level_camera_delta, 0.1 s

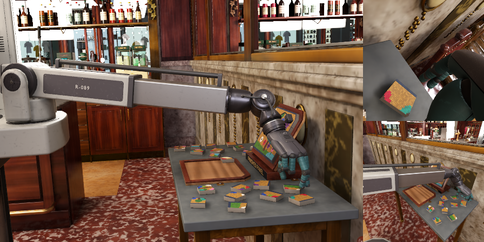R 295 343 1021, 0 100 1, 46 0 -89, 65, tips 15 7 122, 24 88 123, 6 87 123, -8 31 78, -18 32 70. Base. Camera 410, -1 16 99, 100 4 0

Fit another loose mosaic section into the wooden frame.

R515522495500504500491t500505500i500496500m500495500r500500499l500500501 B500500500
